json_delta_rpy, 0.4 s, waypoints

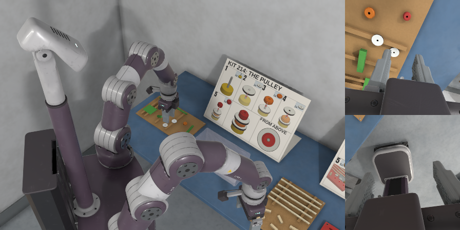R 428 -167 232, 0 0 -100, 0 -100 0, 94. L 320 471 89, -1 -1 -100, -70 -71 2, 36. Base. Camera 60 -737 1319, 16 69 -70, 97 -23 0

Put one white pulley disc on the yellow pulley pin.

{"right": {"position": {"x": 0.0, "y": 0.4, "z": -0.1}, "rotation": {"roll": -0.2, "pitch": 0.1, "yaw": 0.0}}, "left": {"position": {"x": -11.9, "y": 30.4, "z": -28.8}, "rotation": {"roll": 0.4, "pitch": -0.1, "yaw": -10.2}}, "base": {"forward": 0.0, "left": -0.1, "turn_left": 0.0}}
